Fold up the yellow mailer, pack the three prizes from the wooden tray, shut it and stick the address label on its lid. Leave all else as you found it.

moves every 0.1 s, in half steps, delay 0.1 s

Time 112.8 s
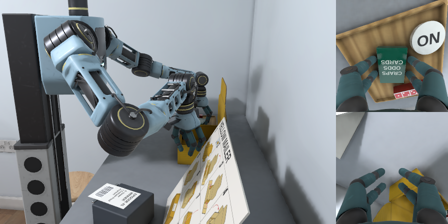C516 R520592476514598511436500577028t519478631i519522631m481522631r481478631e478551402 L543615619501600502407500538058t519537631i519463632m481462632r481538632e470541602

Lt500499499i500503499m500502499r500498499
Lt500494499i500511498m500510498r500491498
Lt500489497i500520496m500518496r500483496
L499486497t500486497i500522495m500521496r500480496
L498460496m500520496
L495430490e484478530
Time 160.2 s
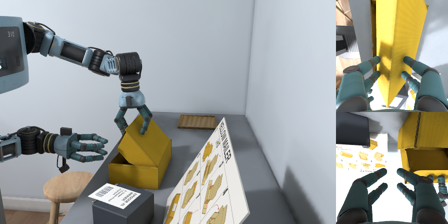C516 R452584451599510493507506600019t519482631i519518631m481519631r481482631e352572396 L474580484511599500599489490045t519530631i519469631m481466631r481528630e434533550

R481486443440494535500 L462552504493500451500
R483494452433492538500 L465554504494500449500
R483496456431492542500 L468554501494500454500
R485498457428492542500 L468548501
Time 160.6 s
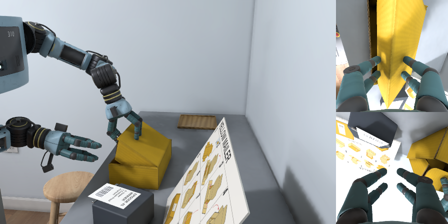C516 R450582442596525490499538593019t519482631i519518631m481518631r481482631e350567387 L469588484538592497592462491044t519530631i519470630m481467631r481528630e430538559

R483498459428492542500 L468540501499500494500i500503500
R483498459428492542500 L476524501501500524500m500506499
R483498459428492542500 L485510502505500548500i500502500
R483498459428492542500 L492500502507500564500
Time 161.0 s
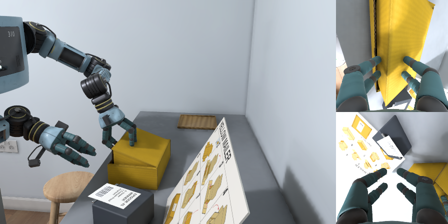C516 R447582435589541481483568571019t519482631i519518631m481518631r481482631e353565383 L465594484540592497591460491044t519531631i519470631m481468631r481529630e427541561

R483500459430492543500 L494498501506500570500
R482500460430492543500 L496504500505500567500t500493499i500507499m500507499r500491499
R484498462434492541500 L494512498503500559500t500493499i500508499m500508499r500491499
R487498473450494530500 L493522500502500542500t500492499i500509499m500509499r500490499
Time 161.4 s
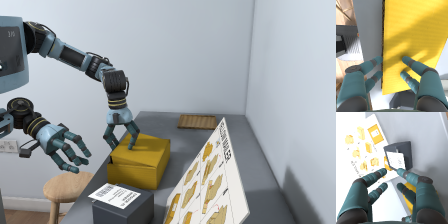C516 R444582428580551468463583541019t519482631i519518631m481518631r481482631e358565383 L464594485505600500599495490036t519527630i519474630m481472630r481525630e430540555

L493526500502500527500i500505499m500507499r500494499
L494520501i500505499m500506499r500496499
Lt500506502i500492502m500494502r500509502
Lt500508502
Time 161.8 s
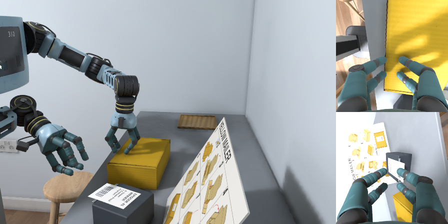C516 R443582425575553460453585525019t519482631i519518631m481518631r481482631e361565383 L463598484490599501599510490025t519522630i519480630m481480630r481519629e431540550

Lt500509502
Lt500507501m500496500
L500500500t500506501r500503500
hold
hold
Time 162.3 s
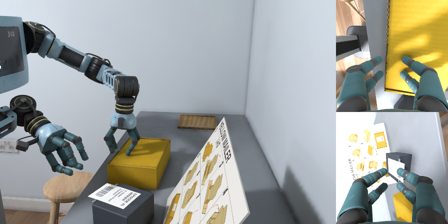C516 R443582425575553460454585525019t519482631i519518631m481518631r481482631e362565383 L463598484490599501599511490040t519529631i519473631m481472631r481528631e431540550

hold
L499500502
Rt500497500i500503500m500502500r500497500 Lt499500500i500503499m500502500r500498500
R501518506495500492500 L501480503t500488500i500513500m500512500r500488500
R505542515488500481500 L502454504t500487500
R509564523483500470500 L513434517t500487499i500512500m500512500r500488500
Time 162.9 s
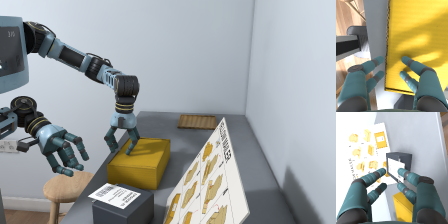C516 R444583425576551460455586525024t519480631i519520631m481520631r481480631e361565383 L463596485490599501599510490029t518524632i519479631m481478631r481523631e431540550

R509574527480500464500 L529430537499500497500t500497499i500503499m500503499r500497499
R513574525479498463500 L549438564499500494500t500491497i500513495m500512496r500487496
R519570519482496465500 L569450586498500492500t500495500i500504500m500504500r500495500
R527556505485496472500 L582456602499500490500t500497501r500497501
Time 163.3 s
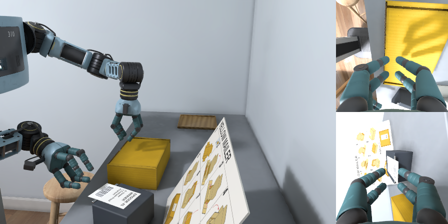C516 R446594428583532455472595515025t519479631i519520631m481520631r481480631e361568388 L468586491492600500599509490007t518513630i519490629m481488629r481512629e432536554

R535542494488498478500 L588460608499500490500t500500501i500500501m500500501r500500501
R538526484 L591460610500500488500t500490495i500515493m500515493r500485493
R538516481495500492500 L590462609500500488500t500498499i500503499m500502499r500498499
R534506479 L570470587t500493497i500510496m500509496r500491496
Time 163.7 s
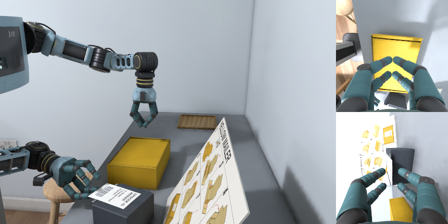C516 R452601428587519454484598508025t519479631i519521631m481520631r481480631e364570391 L482580507497600500599503490000t518508629i519495629m481494629r481506629e432531562

R533502481 L543480556t500496499i500505498m500505498r500495498
R524500484 L518490523500500496500t500500501i500499500m500500501r500500501
L505496508t500503502i500494502m500496502r500504502
R506498494 Lm500496502r500504502
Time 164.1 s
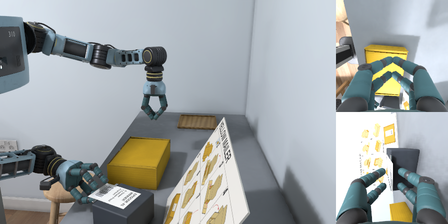C516 R457601425587517453485599508025t519479631i519521631m481520631r481480631e366569391 L490577516500600500600500490000t518508630i519494629m481493629r481507629e431528565

R501498498
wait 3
Rt500502500i500498500m500498500r500503500
Rt500505500i500495500m500496500r500505500
Rr500505500
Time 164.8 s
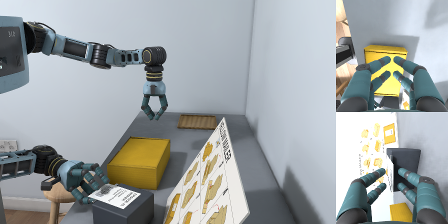C516 R457601425587517454485598508024t519480631i519520631m481520631r481480631e367569391 L490577516500600500600500490004t518510631i519490631m481490631r481510631e431528565

Rt500505500i500496500m500496500r500505500
Rt500505500i500496500m500496500r500505500
Rt500505500i500496500m500496500r500505500
Rt500505500i500496500m500496500r500505500
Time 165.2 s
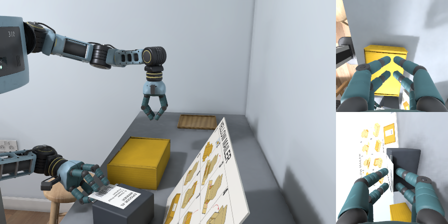C516 R457601425587517454485598508013t519486631i519515631m481515631r481486631e366569391 L490577516500600500600500490004t518510631i519490631m481490631r481510631e431528565

Rt500505500i500496500m500496500r500505500
Rt500505500i500496500m500496500r500505500
Rt500505500i500496500m500496500r500505500
Ri500496500m500496500r500504500
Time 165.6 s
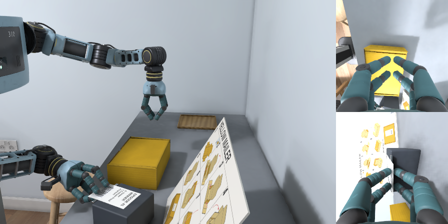C516 R457601425587517454485598508002t519492631i519511631m481511631r481492631e366569391 L490577516500600500600500490004t518510631i519490631m481490631r481510631e431528565

R498492499t500500499i500495500m500496500r500501500
R498482499t500499499m500496500
R498466499502500501500t500505498i500495498m500495498r500507497
R498452499502500504500t500511496i500490495m500490495r500515493
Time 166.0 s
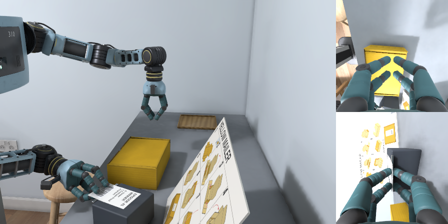C516 R457600425587517454484598508000t519492631i519507631m481508631r481493632e366569391 L490577516500600500600500490004t518510631i519490631m481490631r481510631e431528565

R497436501505500508500t500515493i500483490m500484490r500521488
R497420501505498510500i500482490m500483491
R500414507508498514500t500512494m500483491r500518490
R503414518508496514500i500482490m500483491
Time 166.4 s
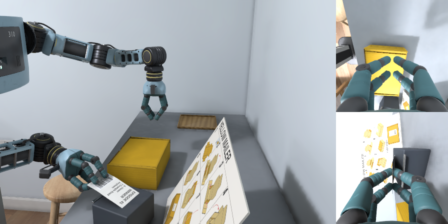C516 R457592425586522454481598510000t519496630i519507631m481507630r481496631e366568388 L490577516500600500600500490004t518510631i519490631m481490631r481510631e431528565

R509426541506492516500
R513442565506490516500
R519462593505484515500e548516554
R523478614506480513500
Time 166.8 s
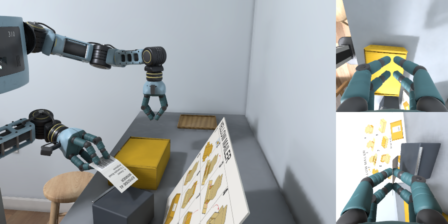C516 R459580430585531458472595513000t519496630i519507631m481507630r481496631e369568389 L490577516500600500600500490004t518510631i519490631m481490631r481510631e431528565

R526490628504478512500
R527494633504476512500
R527498638504474512500
R528498639504474512500
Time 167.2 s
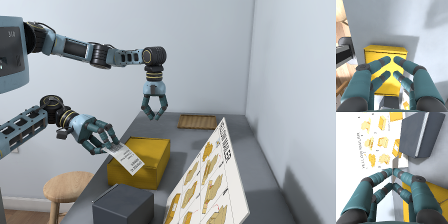C516 R463578448587538468464592512000t519496630i519507631m481507630r481496631e377571401 L490577516500600500600500490004t518510631i519490631m481490631r481510631e431528565

R528498639504474512500
R528498639504474512500
R527498640504474512500
R528500639506474513500
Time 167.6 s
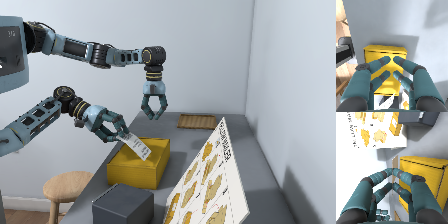C516 R468578473587545481455589508000t519496630i519507631m481507630r481496631e387570419 L490577516500600500600500490004t518510631i519490631m481490631r481510631e431528565

R521498608505480510500
R512498567
hold
hold
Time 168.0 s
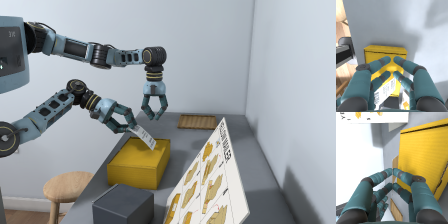C516 R472578489586550490450587505000t519496630i519507631m481507630r481496631e390568428 L490577517500600500600500490004t518510631i519490631m481490631r481510631e431528565

hold
hold
R501514498501504498500t500511495i500481489
R504528498501508498500
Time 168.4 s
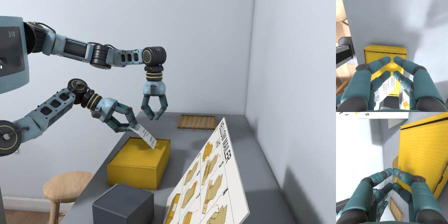C516 R472578490586550491450586505000t519496630i519507631m481507630r481496631e391567429 L490577516500600500600500490004t518510631i519490631m481490631r481510631e431528565

R504538498500512500500
R501542498500512500500e507494511
R496542500501510503500e513492506
R489540498501506506500e509494501 L498500492
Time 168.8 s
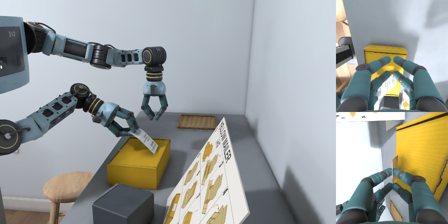C516 R473583490586550487450587507000t519496631i519507631m481507630r481496631e390567430 L490577516500600500600500490004t518510631i519490631m481490631r481510631e431528565

R484540499502504511500e502498501 L503508462500504500500
R481540500503502514500 L507516426500508500500
R481540500503500518500 L509522397500510500500
R483538501504500519500e502500501 L509526385500510500500
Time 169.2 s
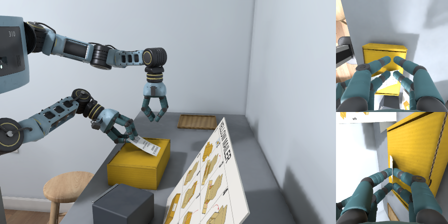C516 R471589491583554485447584510000t519496631i519507631m481507630r481496631e391567430 L490578512500600500599500489004t518510631i519490631m481490631r481510631e433528562

R487528499504500517500e504498500 L506532390501510498500
L499538405501508498500
L490544425
L483550444
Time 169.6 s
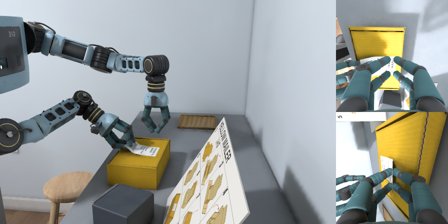C516 R469595491578561486440579511000t519496631i519507631m481507630r481496631e391567430 L492584495499600500599501483004t518510631i519490631m481490631r481510631e436530548

R497498501 L480550461498502499500
L483548475
L485544486
L490538494
